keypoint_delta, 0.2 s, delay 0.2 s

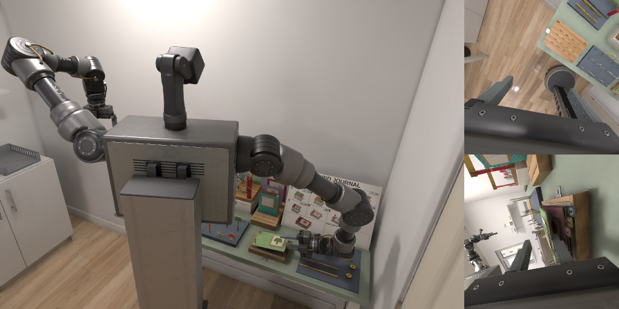R 256 922 990, -89 24 40, 22 97 -10, 42. L -557 506 1193, 0 100 0, 100 0 -8, 110. Base. Camera 1797, 1 45 89, 100 -3 0

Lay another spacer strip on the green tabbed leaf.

R525498490502514498498491500 L500500500 B500500500
